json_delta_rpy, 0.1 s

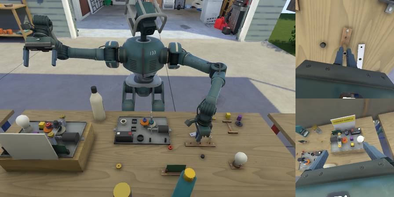R 426 -467 408, 72 7 -69, 10 -100 0, 110. L 556 305 53, 1 -1 -100, -100 0 -1, 11. Base. Camera 1108 22 743, -79 1 -61, 0 100 2

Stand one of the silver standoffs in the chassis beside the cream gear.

{"left": {"position": {"x": 0.0, "y": 0.0, "z": 4.7}, "grip": 0.07}}
